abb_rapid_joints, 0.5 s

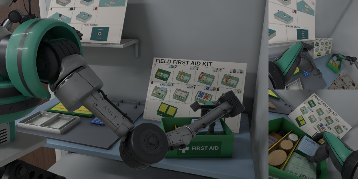R joints 5 45 28 79 88 -66 -59, 488 -523 80, 32 16 -93, 85 39 36, 61, tips 15 9 124, 23 85 125, 6 85 125, -10 42 56, -22 42 51. L joints 50 41 -19 127 75 -70 67, 439 34 386, -11 -83 -55, -98 17 -7, 96, tips 15 12 123, 21 -106 124, 4 -106 125, -13 -107 122, -28 -104 102. Torso joints 265. Base. Camera -470 -656 507, 87 39 -29, 41 -91 -1
T_ROB_R: MoveAbsJ [4.9,45.3,27.9,78.8,88.3,-65.7,-58.9], vmax, fine, tool0;
T_ROB_R: g_MoveTo 60.8;
T_ROB_R: Set_thumb [15.2,8.9,124.2];
T_ROB_R: Set_index [23.3,84.6,125.4];
T_ROB_R: Set_middle [6.1,84.7,125.2];
T_ROB_R: Set_ring [-9.7,42.0,56.2];
T_ROB_R: Set_little [-22.0,42.3,50.9];
T_ROB_L: MoveAbsJ [49.7,40.8,-19.3,127.0,75.5,-70.0,67.4], vmax, fine, tool0;
T_ROB_L: g_MoveTo 96.0;
T_ROB_L: Set_thumb [15.0,12.0,123.1];
T_ROB_L: Set_index [21.1,-105.6,124.2];
T_ROB_L: Set_middle [4.0,-106.2,125.3];
T_ROB_L: Set_ring [-12.6,-106.9,121.5];
T_ROB_L: Set_little [-28.1,-104.4,102.2];
Set_torso [265.2];
Set_base [0.0,0.0,0.0];

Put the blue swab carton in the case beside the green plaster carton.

T_ROB_R: g_MoveTo 66.5;
T_ROB_R: Set_thumb [14.7,5.7,124.2];
T_ROB_R: Set_index [23.4,88.1,125.4];
T_ROB_R: Set_middle [6.1,88.2,125.3];
T_ROB_R: Set_ring [-9.8,41.8,56.6];
T_ROB_R: Set_little [-21.5,41.5,51.5];
